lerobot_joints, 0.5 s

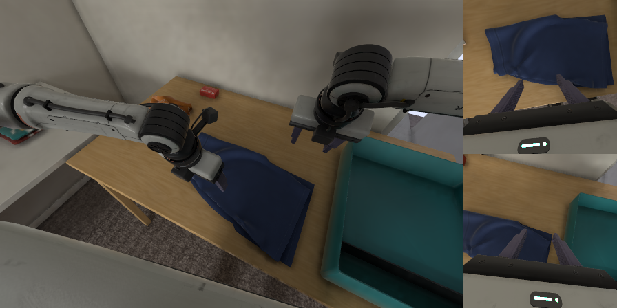R joints 99 29 -99 109 -109 83 -89, 509 -100 969, 42 -6 -90, -15 -99 0, 70. L joints 83 49 -96 131 64 -79 71, 388 147 882, 26 -7 -96, -25 -97 0, 89. Torso joints 369. Base. Head 14 52. Camera 143 18 1331, 60 15 -78, 25 -97 0
{"right_j1.pos": 99.4, "right_j2.pos": 28.6, "right_j3.pos": -98.9, "right_j4.pos": 109.5, "right_j5.pos": -109.0, "right_j6.pos": 83.3, "right_j7.pos": -88.6, "right_grip.pos": 55, "left_j1.pos": 82.7, "left_j2.pos": 48.6, "left_j3.pos": -96.2, "left_j4.pos": 131.3, "left_j5.pos": 63.7, "left_j6.pos": -78.9, "left_j7.pos": 71.4, "left_grip.pos": 70, "t1.pos": 369.0, "forward.pos": 0.0, "left.pos": 0.0, "turn_left.pos": 0.0, "pan.pos": 14.3, "tilt.pos": 51.6}

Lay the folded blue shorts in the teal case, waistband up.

{"right_j1.pos": 94.6, "right_j2.pos": 10.0, "right_j3.pos": -100.0, "right_j4.pos": 87.6, "right_j5.pos": -111.6, "right_j6.pos": 81.1, "right_j7.pos": -88.2, "right_grip.pos": 55, "left_j1.pos": 77.5, "left_j2.pos": 48.9, "left_j3.pos": -100.2, "left_j4.pos": 137.1, "left_j5.pos": 48.9, "left_j6.pos": -75.9, "left_j7.pos": 74.7, "left_grip.pos": 59, "t1.pos": 369.0, "forward.pos": -0.3, "left.pos": 0.0, "turn_left.pos": 0.0, "pan.pos": 14.2, "tilt.pos": 51.6}
